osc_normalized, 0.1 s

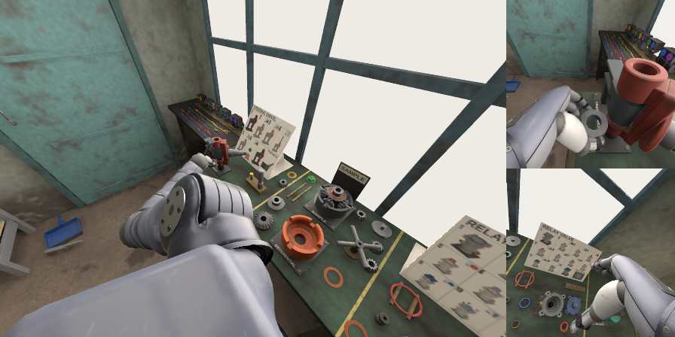R 500 -166 473, 0 0 -100, 100 0 0, 96, tips 15 -12 123, 21 106 124, 4 106 125, -13 107 122, -28 104 102. L 130 802 99, 53 33 -78, 54 -84 1, 32, tips 15 -13 124, 15 -76 125, 6 -45 63, -10 -43 56, -22 -42 51. Base. Head 68 43. Camera 81 77 695, 28 68 -68, 93 -38 0

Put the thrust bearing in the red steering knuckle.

[0.000, 0.000, 0.000, 0.000, 0.000, 0.000, -1.00, 0.000, 0.000, 0.000, 0.000, 0.000, 0.000, 0.000, 0.000, 0.000, 0.000, 0.000, 0.000, 0.000, 0.000, 0.000, 0.015, 0.010, -0.001, 0.000, 0.000, 0.000, 0.65, 0.000, 0.000, 0.000, 0.000, 0.000, 0.000, 0.000, 0.000, 0.000, 0.000, 0.000, 0.000, 0.000, 0.000, 0.000, 0.000, 0.000, 0.000, 0.000, 0.000]
